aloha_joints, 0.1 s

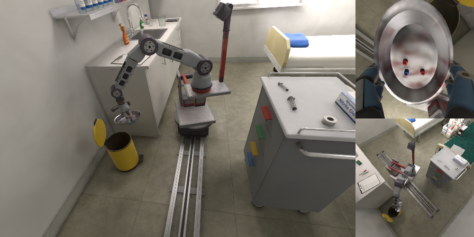R joints 78 55 84 -2 45 76, 435 -615 669, -4 7 -100, -89 -46 0, 126, tips 18 -74 145, 18 71 146, -18 71 147, -18 -72 146. Torso joints 291. Base. Camera 1495 -299 1493, -76 5 -65, 13 99 -7
[1.367, 0.965, 1.472, -0.037, 0.780, 1.329, 1.00, 0.018, -0.074, 0.145, 0.018, 0.071, 0.146, -0.018, 0.071, 0.147, -0.018, -0.072, 0.146, 0.291, 0.000, 0.000, 0.000]

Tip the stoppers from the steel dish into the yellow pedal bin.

[1.432, 1.080, 1.363, -0.004, 0.680, 1.410, 0.91, 0.018, -0.067, 0.148, 0.018, 0.058, 0.150, -0.018, 0.047, 0.152, -0.018, -0.042, 0.152, 0.291, 0.000, 0.000, 0.000]
